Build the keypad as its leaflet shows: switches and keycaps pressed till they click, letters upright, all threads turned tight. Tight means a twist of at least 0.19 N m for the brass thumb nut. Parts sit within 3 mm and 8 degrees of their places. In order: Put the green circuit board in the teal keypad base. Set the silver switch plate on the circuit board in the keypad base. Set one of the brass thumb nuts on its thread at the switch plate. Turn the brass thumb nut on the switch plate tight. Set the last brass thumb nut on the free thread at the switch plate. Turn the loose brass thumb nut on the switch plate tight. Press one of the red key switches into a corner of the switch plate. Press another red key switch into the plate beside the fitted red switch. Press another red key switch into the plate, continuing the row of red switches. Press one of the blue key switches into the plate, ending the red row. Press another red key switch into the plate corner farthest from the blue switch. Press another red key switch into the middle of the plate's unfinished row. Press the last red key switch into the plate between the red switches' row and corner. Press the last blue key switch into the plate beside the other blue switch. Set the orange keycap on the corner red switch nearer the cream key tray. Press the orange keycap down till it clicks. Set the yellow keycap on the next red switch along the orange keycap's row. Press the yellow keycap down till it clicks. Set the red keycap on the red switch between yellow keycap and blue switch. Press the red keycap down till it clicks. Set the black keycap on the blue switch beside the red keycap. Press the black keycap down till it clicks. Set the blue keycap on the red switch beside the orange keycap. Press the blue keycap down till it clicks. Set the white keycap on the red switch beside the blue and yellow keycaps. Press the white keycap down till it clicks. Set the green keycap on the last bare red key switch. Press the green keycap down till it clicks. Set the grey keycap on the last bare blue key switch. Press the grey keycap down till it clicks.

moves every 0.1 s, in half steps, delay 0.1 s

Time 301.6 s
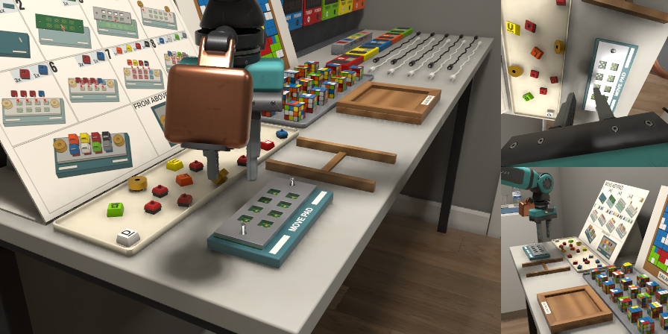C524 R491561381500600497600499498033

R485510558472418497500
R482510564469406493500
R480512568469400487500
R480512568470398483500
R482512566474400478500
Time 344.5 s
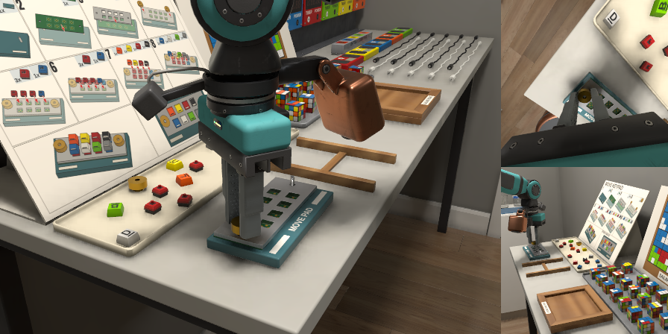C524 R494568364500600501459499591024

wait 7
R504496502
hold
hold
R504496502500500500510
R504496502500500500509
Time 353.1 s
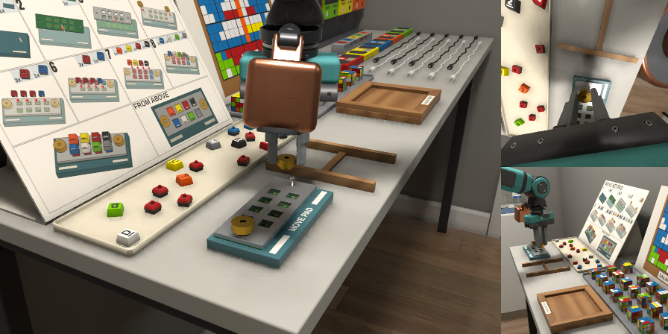C524 R508562394500600500600500498024

hold
hold
hold
hold
R502500500
R502504500500498502500
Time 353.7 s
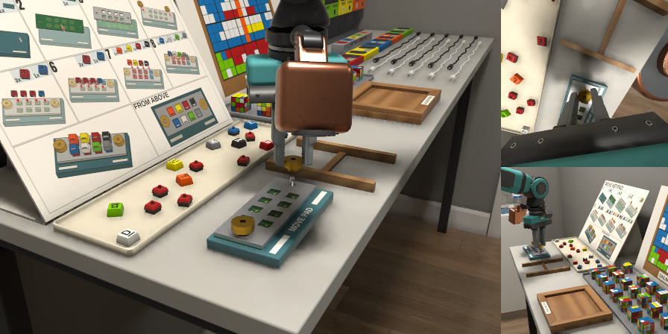C524 R509563394501600500600499507024

R502506500
R502508500
R502510500
R502512500500500500500
R502510500
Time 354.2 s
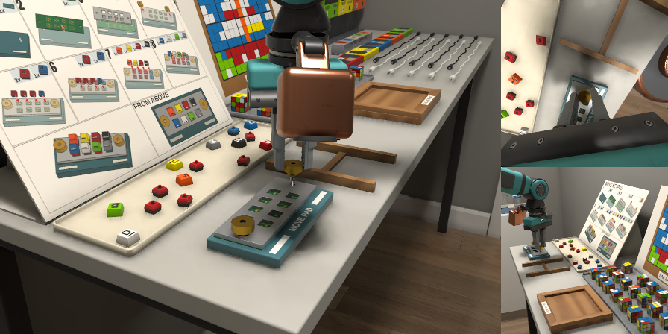C524 R509565394500600500600500508024

R502506500
hold
R502500500
R502502500
R502504500
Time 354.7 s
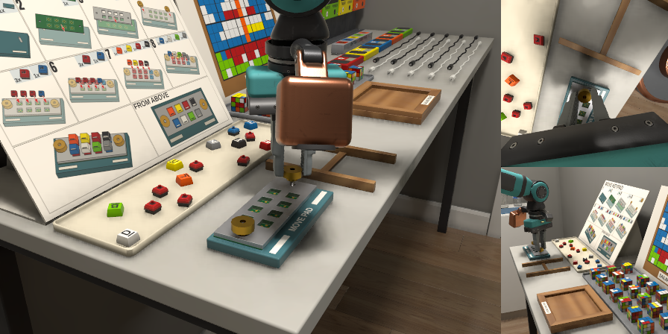C524 R509566394500600500600500508024

hold
hold
hold
hold
R504498500500544500504
R504498500500590500500
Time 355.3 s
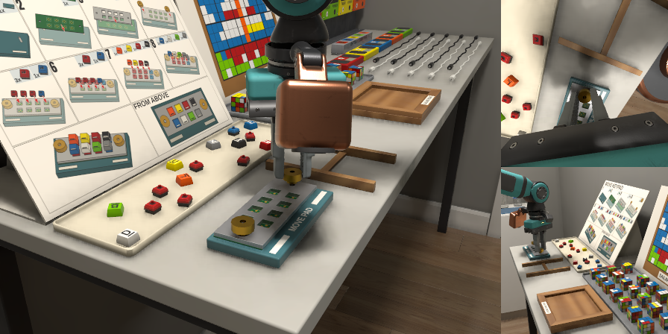C524 R509567394500600500600500508023

R504496500500626500500
R502496500500640500500
R502496500500646500500
R502496500500648502500
R500498500500648502500
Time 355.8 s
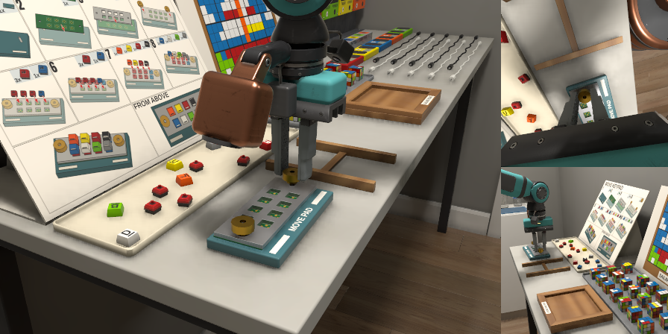C524 R509567394501600500571499429022

R500498500500646502500
R500498500502646502500
R500498500502646502500
R500498502502648502500
R500498502502648500500
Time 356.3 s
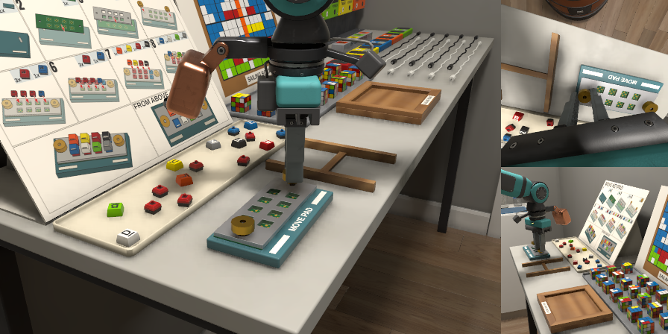C524 R510567393500600499477499403022

R500498504502648500500
R500498504502648500500
R500498504502648500500
R500498504502646500500
R502498504502646500500
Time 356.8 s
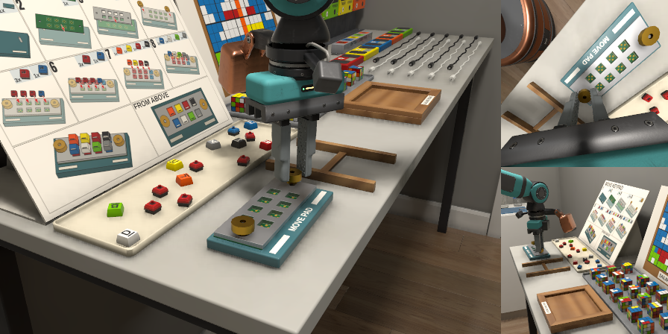C524 R509567393500600499405499469022

R502498504502646500500
R503498506502648498500
R505498506502648498500
R505498506502648498500
R504498504502642498500
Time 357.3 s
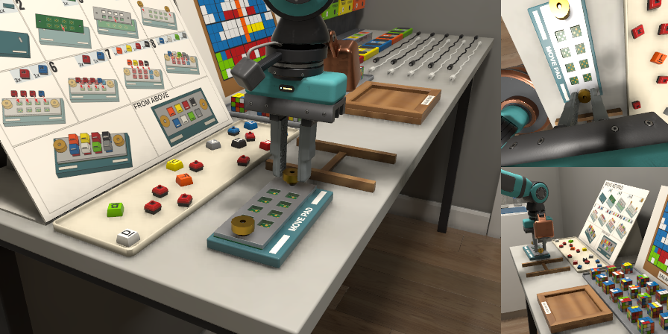C524 R509567393499600500423500564022

R504498504502616498500
R504496504500582498500
R504496502500548498500
hold
hold
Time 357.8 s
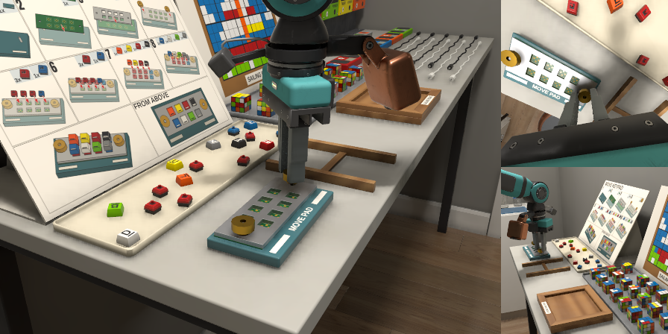C524 R509567394500600500478500598022

hold
hold
hold
R504498502500498500510
hold
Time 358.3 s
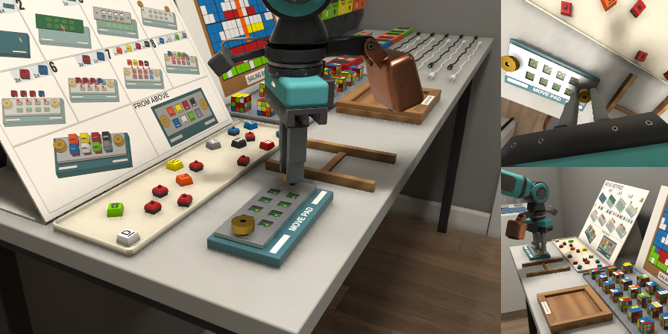C524 R509567394500600500481500598032

R504496502
hold
R502498500502476500500
R502498498502432500500
R502498498500392500500
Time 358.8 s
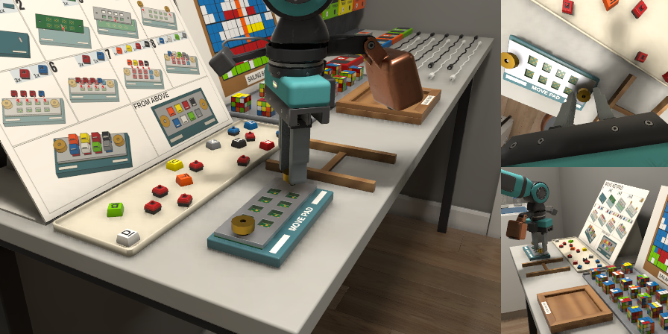C524 R509567394500600500469500595032

R504498498500368500500
R504498500500358500500
R504498500500354500500
R502498500500352500500
R502498500500352502500
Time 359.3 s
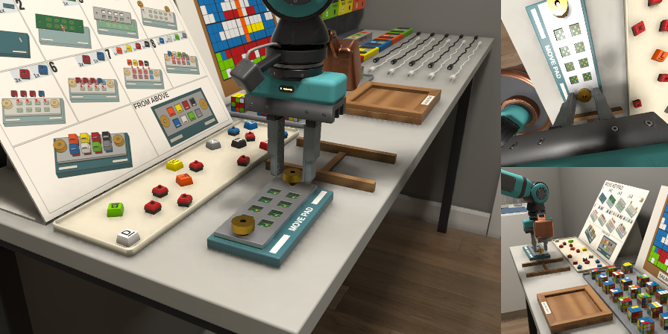C524 R509567394500600500404500529032

R502498500500354502500
R502498500500354502500
R502498500500354502500
R502498500500352500500
R504498500500352500500
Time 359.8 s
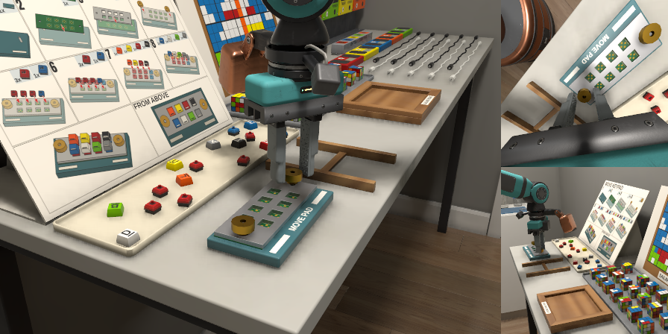C524 R509567394500600500425500434032

R502498500500354500500
R502498500500354502500
R502496500500354502500
R504496500498352500500
R502496500500352500500
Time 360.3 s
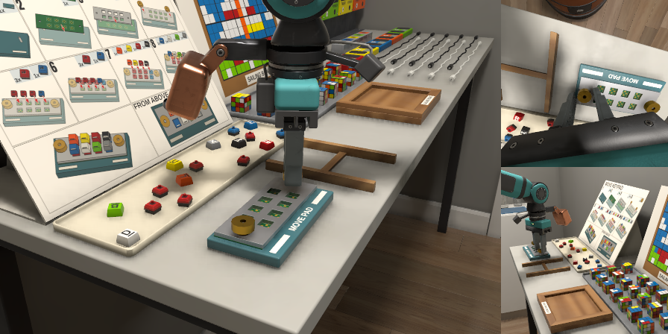C524 R509567394500600500516500401032

R502498500500352500500
R502498500500354500500
R502498500500354500500
R502498500500354500500
R502498500500354498500
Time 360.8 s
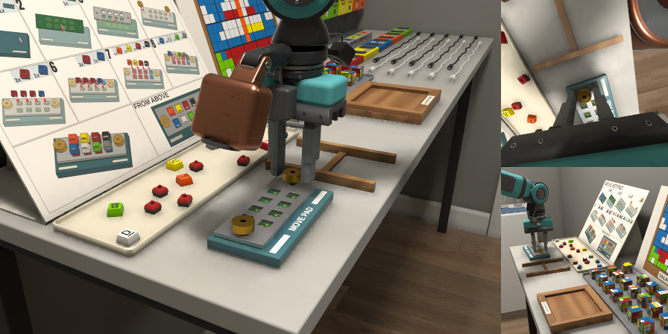C524 R509568394500600500592500462032

R502498500500352498500
R502498500500352498500
R502498500500352500500
R502498500500360500500
R502498500500386500500
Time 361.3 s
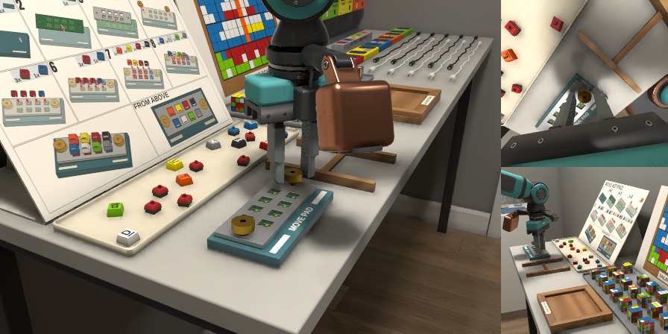C524 R509568394500600500581500558032

R502498500500420500500
R502498500500454500500
R504498500500478500485
hold
hold
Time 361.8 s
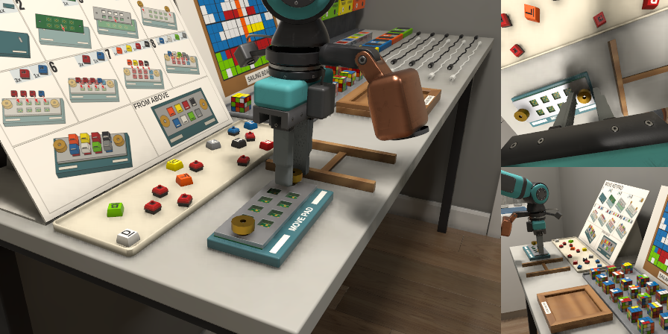C524 R509568394500600500555500583032

R502496498
hold
hold
R502496500500510500500
R502496500500550500494
R502496500500594500500
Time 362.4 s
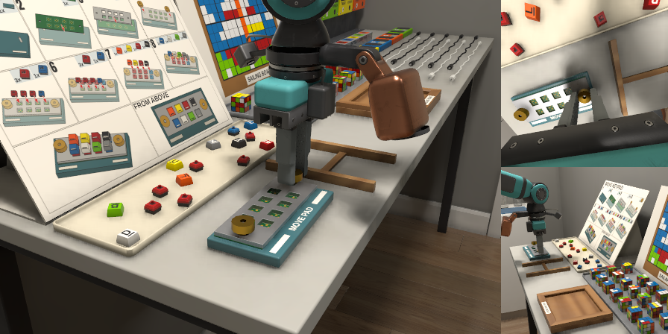C524 R509568394500600500557500582022

R502496500500628500500
R502496500500642500500
R502496500500648500500
R502496500500648500500
R502496500500650500500
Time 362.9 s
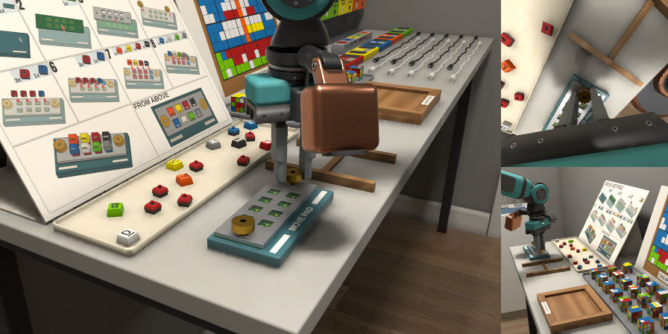C524 R509568394500600500600500508022

R502496500500650500500
R502496500500650500500
R502496500500650500500
R502498500500650502500
R502498500500650502500
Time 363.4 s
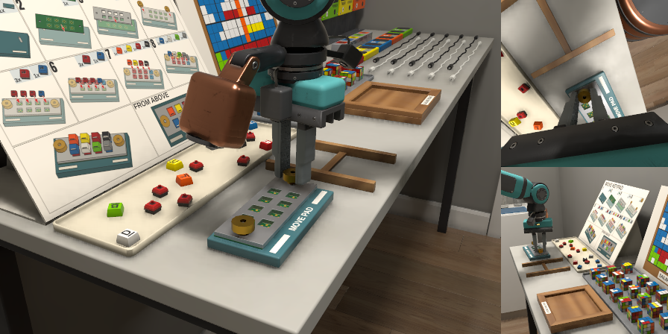C524 R509568394500600500558500418022

R502498500500650500500
R502498500500648500500
R502498500500648500500
R502498500500650500500
R502498498500650500500
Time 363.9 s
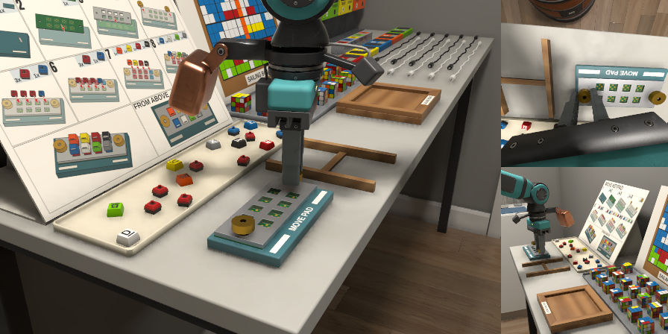C524 R509568394500600500460500408022

R502498498500650500500
R502498498500650500500
R502498498500650500500
R502498500500650500500
R502498500500650500500
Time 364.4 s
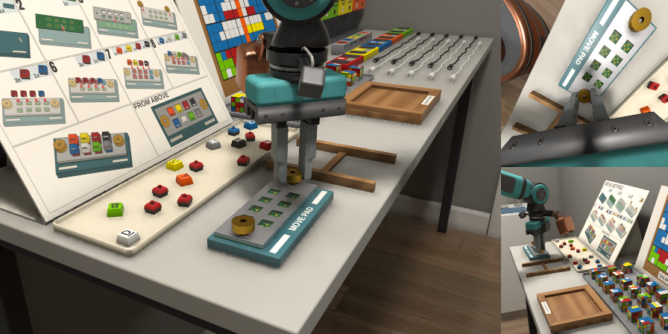C524 R509568394500600500403500478022

R502498500500650500500
R502498500500650500500
R502498498500648500500
R502498498500642500500
R502498498500614500500
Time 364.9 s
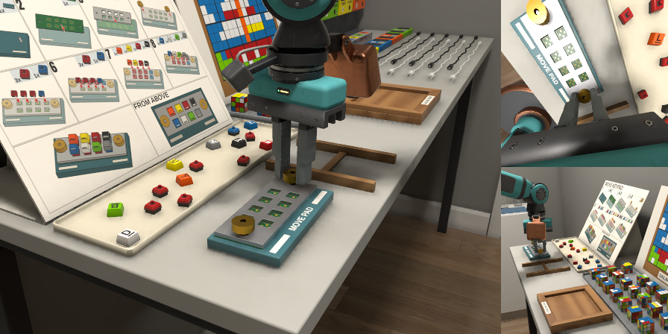C524 R509568394500600500431500572022

R502498500500580500500
R502496500500546500500
hold
hold
hold
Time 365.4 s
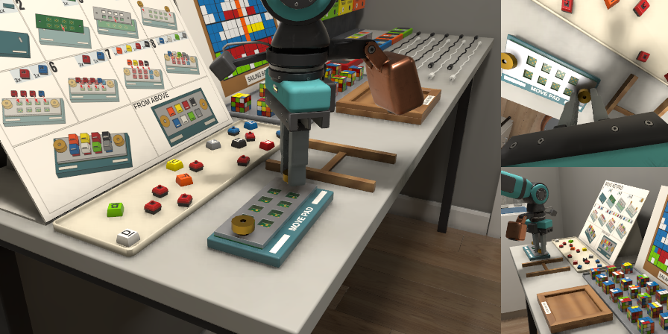C524 R509568394500600500480500598022

hold
R502496500500500500510
hold
hold
R502498500
